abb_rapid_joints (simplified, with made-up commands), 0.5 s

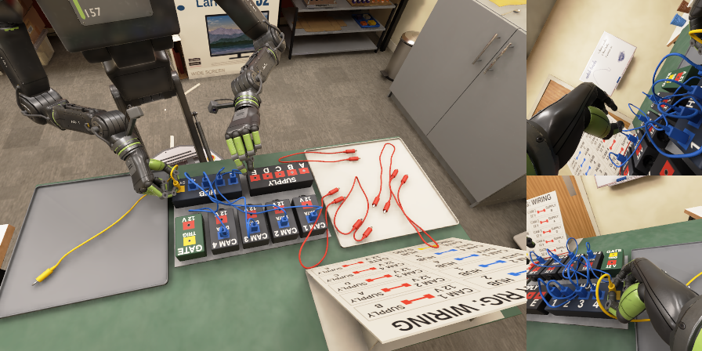R joints -2 14 -35 115 -13 -49 87, 438 -12 63, 35 67 -65, 90 -44 3, 2, tips 20 33 108, 19 56 110, 7 45 63, -10 43 56, -22 42 51. L joints 10 41 -32 118 -4 -24 18, 517 151 159, 76 -6 -65, -49 61 -63, 12, tips 15 -27 124, 15 -66 125, 6 -43 74, -10 -41 66, -21 -39 59. Torso joints 432. Base. Camera 828 14 625, -49 29 -82, 44 90 5
T_ROB_R: MoveAbsJ [-2.1,13.7,-34.8,114.7,-12.9,-48.7,87.3], v10, fine, tool0;
T_ROB_R: g_MoveTo 1.7;
T_ROB_R: Set_thumb [19.6,33.4,107.7];
T_ROB_R: Set_index [18.5,55.7,109.7];
T_ROB_R: Set_middle [6.6,44.6,63.0];
T_ROB_R: Set_ring [-10.1,43.0,55.9];
T_ROB_R: Set_little [-21.9,41.7,50.5];
T_ROB_L: MoveAbsJ [9.7,41.3,-31.6,117.7,-3.6,-24.4,18.2], v10, fine, tool0;
T_ROB_L: g_MoveTo 12.4;
T_ROB_L: Set_thumb [15.0,-27.3,124.5];
T_ROB_L: Set_index [15.2,-66.1,125.2];
T_ROB_L: Set_middle [6.4,-43.4,74.3];
T_ROB_L: Set_ring [-9.9,-40.6,65.6];
T_ROB_L: Set_little [-21.5,-39.5,59.2];
Set_torso [432.4];
Set_base [0.0,0.0,0.0];

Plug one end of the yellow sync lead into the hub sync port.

T_ROB_R: MoveAbsJ [-4.1,12.8,-34.7,112.1,-17.5,-45.2,87.8], v40, fine, tool0;
T_ROB_R: g_MoveTo 0.0;
T_ROB_R: Set_thumb [21.1,59.4,88.0];
T_ROB_R: Set_index [25.5,27.7,85.9];
T_ROB_R: Set_ring [-10.4,42.6,55.8];
T_ROB_R: Set_little [-21.5,41.8,50.5];
T_ROB_L: MoveAbsJ [9.8,41.3,-31.6,117.7,-3.6,-24.4,18.2], v10, fine, tool0;
T_ROB_L: g_MoveTo 12.5;
T_ROB_L: Set_thumb [15.1,-27.3,124.5];
T_ROB_L: Set_index [15.5,-66.2,125.2];
T_ROB_L: Set_middle [6.4,-43.2,74.7];
T_ROB_L: Set_ring [-9.9,-40.6,65.1];
T_ROB_L: Set_little [-20.9,-38.9,58.3];
